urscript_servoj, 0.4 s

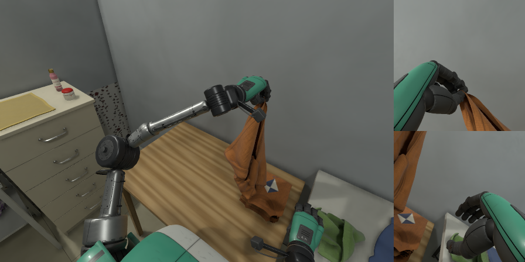R joints 117 61 -90 139 22 -72 86, 557 -110 222, 67 9 -74, 74 7 67, 48, tips 15 15 125, 21 78 125, 4 78 125, -12 79 122, -27 81 109. L joints 147 39 -88 83 66 -58 47, 675 133 513, 68 -10 -73, -72 9 -69, 0, tips 16 -51 120, 24 -58 126, 5 -54 125, -12 -49 122, -28 -52 109. Torso joints 127. Base. Camera 117 -37 812, 61 48 -63, 63 -77 3
servoj([2.0490, 1.0699, -1.5785, 2.4260, 0.3882, -1.2617, 1.4924]) # right
rq_move(128) # right
set_thumb([0.015, 0.015, 0.125]) # right
set_index([0.021, 0.078, 0.125]) # right
set_middle([0.004, 0.078, 0.125]) # right
set_ring([-0.012, 0.079, 0.122]) # right
set_little([-0.027, 0.081, 0.109]) # right
servoj([2.5655, 0.6796, -1.5434, 1.4431, 1.1468, -1.0098, 0.8180]) # left
rq_move(255) # left
set_thumb([0.016, -0.051, 0.120]) # left
set_index([0.024, -0.058, 0.126]) # left
set_middle([0.005, -0.054, 0.125]) # left
set_ring([-0.012, -0.049, 0.122]) # left
set_little([-0.028, -0.052, 0.109]) # left
set_torso([0.127])
set_base([0.000, 0.000, 0.0000])

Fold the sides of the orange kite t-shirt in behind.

servoj([2.0491, 1.0885, -1.5758, 2.4315, 0.3869, -1.2289, 1.4795]) # right
rq_move(127) # right
set_index([0.021, 0.079, 0.125]) # right
set_middle([0.004, 0.079, 0.125]) # right
set_little([-0.028, 0.080, 0.109]) # right
servoj([2.5916, 0.6306, -1.4817, 1.3274, 1.2022, -1.0031, 0.7054]) # left
set_thumb([0.020, -0.072, 0.107]) # left
set_index([0.019, -0.035, 0.116]) # left
set_middle([0.005, -0.046, 0.121]) # left
set_little([-0.027, -0.053, 0.109]) # left
set_base([0.000, 0.000, -0.0001])
